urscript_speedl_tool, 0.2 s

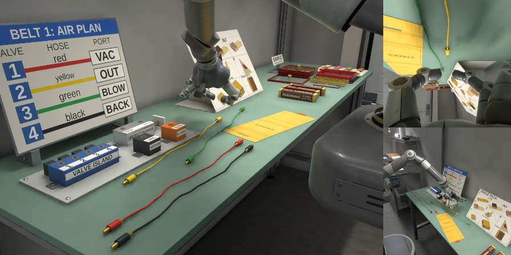R 91 320 1176, 24 78 57, -86 -10 50, 22, tips 0 -24 158, 30 124 158, 0 21 160, -30 125 157. Camera 406, 0 34 94, 100 -1 0

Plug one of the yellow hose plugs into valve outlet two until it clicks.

speedl(in_tool([-0.013, -0.007, 0.094, -0.06, -0.15, -0.07]), a=5)
rq_move(218)
set_thumb([0.000, 0.000, 0.000])
set_index([0.000, 0.000, 0.000])
set_middle([0.000, 0.000, 0.000])
set_ring([0.000, 0.000, 0.000])
